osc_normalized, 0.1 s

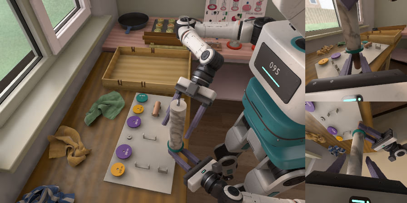R 460 52 236, 55 53 -64, -69 72 0, 80. L 457 45 86, 48 -86 -18, -87 -48 0, 27. Base. Camera 582 450 808, -8 -68 -73, -99 14 -3

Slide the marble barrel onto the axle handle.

[0.000, 0.000, 0.000, 0.000, 0.000, 0.000, -0.24, 0.000, 0.000, 0.000, 0.000, 0.000, 0.000, 0.78, 0.000, 0.000, 0.000]
